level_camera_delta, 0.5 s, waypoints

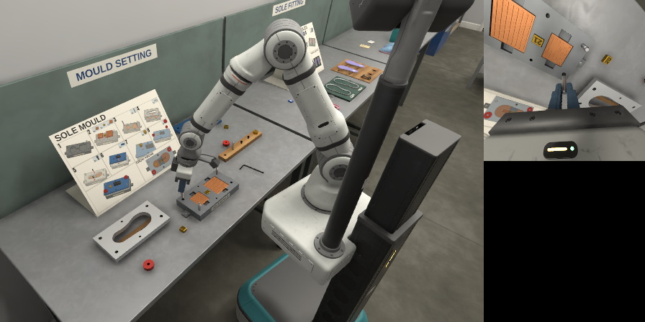R -154 795 796, -19 98 1, -4 0 -100, 9. Base. Camera 885, 4 64 77, 100 -6 0

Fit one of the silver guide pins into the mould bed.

R501510500500500500491 B500500500
